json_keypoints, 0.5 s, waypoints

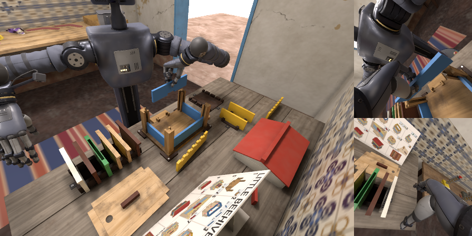R 456 -406 223, 0 0 -100, 100 0 0, 96, tips 15 -12 123, 21 106 124, 4 106 125, -13 107 122, -28 104 102. L 317 139 228, 9 -32 -94, 97 26 0, 6, tips 16 -35 124, 23 -56 125, 7 -56 125, -10 -43 56, -22 -41 51. Base. Camera 932 -188 635, -63 38 -67, 49 87 4
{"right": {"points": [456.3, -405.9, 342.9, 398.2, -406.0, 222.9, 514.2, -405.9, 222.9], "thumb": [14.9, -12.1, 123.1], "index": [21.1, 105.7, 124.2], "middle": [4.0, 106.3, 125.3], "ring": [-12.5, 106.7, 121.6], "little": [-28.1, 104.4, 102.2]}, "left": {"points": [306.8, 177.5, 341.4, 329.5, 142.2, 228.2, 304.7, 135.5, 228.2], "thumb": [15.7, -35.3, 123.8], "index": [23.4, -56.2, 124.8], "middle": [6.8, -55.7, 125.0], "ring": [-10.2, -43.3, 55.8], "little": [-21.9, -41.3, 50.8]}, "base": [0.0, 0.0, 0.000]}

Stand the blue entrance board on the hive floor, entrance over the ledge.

{"right": {"points": [456.2, -406.0, 343.3, 398.1, -406.1, 223.4, 514.1, -405.9, 223.3], "thumb": [14.9, -12.0, 123.1]}, "left": {"points": [321.7, 136.6, 341.1, 342.3, 99.9, 228.3, 323.0, 94.7, 228.3], "thumb": [16.3, -44.9, 120.1], "index": [22.4, -51.6, 123.4], "middle": [6.0, -50.6, 122.7], "ring": [-10.5, -42.8, 56.0], "little": [-21.2, -40.4, 51.5]}, "base": [0.1, 0.0, 0.000]}
